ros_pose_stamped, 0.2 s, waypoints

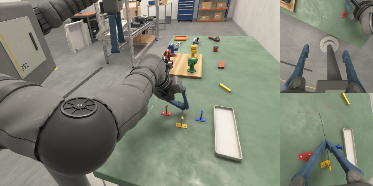R 651 -56 40, 58 15 -80, 79 -36 50, 0. L 408 83 281, 0 0 -100, -17 -99 0, 124. Camera 446 -538 449, 4 83 -55, 99 -9 -7
right_pose: {position: {x: 0.6509, y: -0.0560, z: 0.0399}, orientation: {x: 0.770, y: 0.556, z: 0.292, w: 0.115}}
right_gripper: {position: 0.0000}
left_pose: {position: {x: 0.4076, y: 0.0828, z: 0.2807}, orientation: {x: 0.997, y: -0.083, z: 0.000, w: 0.001}}
left_gripper: {position: 0.1240}

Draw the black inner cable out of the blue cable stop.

right_pose: {position: {x: 0.6513, y: -0.0565, z: 0.0396}, orientation: {x: 0.761, y: 0.557, z: 0.312, w: 0.113}}
